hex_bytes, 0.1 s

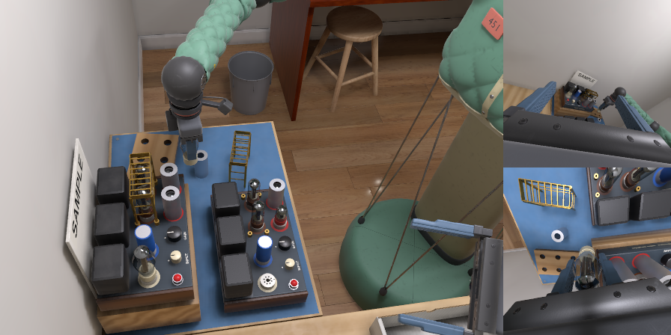R -108 840 727, 0 100 0, 25 0 -97, 43. L 232 542 271, -96 12 26, 20 -40 89, 110. Base. Camera 1061, 3 78 62, 100 -4 0

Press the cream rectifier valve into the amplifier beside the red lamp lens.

8608EF7DF8107FE5ABB4A800800800800800800000800800800
